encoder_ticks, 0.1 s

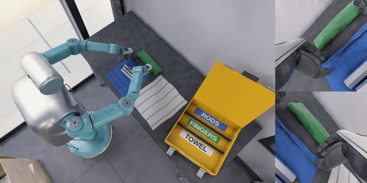R joints 82 15 -85 56 53 -50 40, 688 -103 26, 0 0 -100, 98 18 -1, 22, tips 15 28 124, 21 65 125, 4 65 126. L joints 77 16 -78 64 40 -59 52, 670 97 26, 0 0 -100, -100 6 0, 26, tips 15 -26 124, 21 -67 126, 4 -67 126. Torso joints 265. Base. Camera 230 -642 1339, 21 33 -92, 77 -63 -4
2978,2223,1076,2680,2648,1478,2508,22,15,28,124,21,65,125,4,65,126,2919,2235,1166,2773,2501,1373,2634,26,15,-26,124,21,-67,126,4,-67,126,265,0,0,2048

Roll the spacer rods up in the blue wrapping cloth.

2973,2219,1076,2672,2644,1485,2507,22,15,28,124,21,66,125,4,66,126,2913,2232,1165,2768,2496,1380,2636,26,15,-26,125,21,-68,125,4,-68,126,265,0,0,2048
